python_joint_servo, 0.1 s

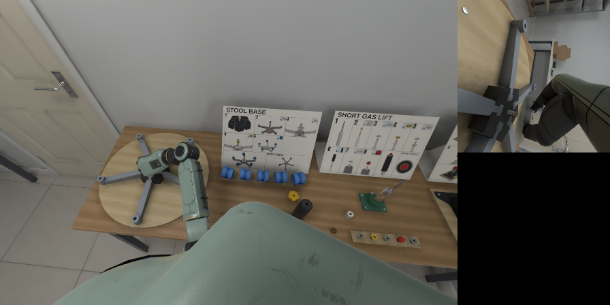R joints 48 15 89 55 -78 -132, 607 -316 873, 72 -32 -61, 41 91 -1, 17, tips 20 31 148, 20 79 150, 8 54 75, -14 51 67. Torso joints 654. Base. Head -61 54. Camera 67 -64 1625, 28 -51 -81, -87 -49 0
arm.servo_j([0.840, 0.262, 1.550, 0.965, -1.365, -2.299])
arm.gripper.move(0.017)
arm.move_thumb(0.020, 0.031, 0.148)
arm.move_index(0.020, 0.079, 0.150)
arm.move_middle(0.008, 0.054, 0.075)
arm.move_ring(-0.014, 0.051, 0.067)
torso.move(0.654)
base.move(0.000, 0.000, 0.000)
head.move(-1.059, 0.949)

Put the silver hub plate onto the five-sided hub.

arm.servo_j([0.838, 0.263, 1.533, 0.977, -1.358, -2.315])
arm.gripper.move(0.001)
arm.move_thumb(0.021, 0.047, 0.144)
arm.move_index(0.022, 0.063, 0.146)
arm.move_middle(0.008, 0.055, 0.075)
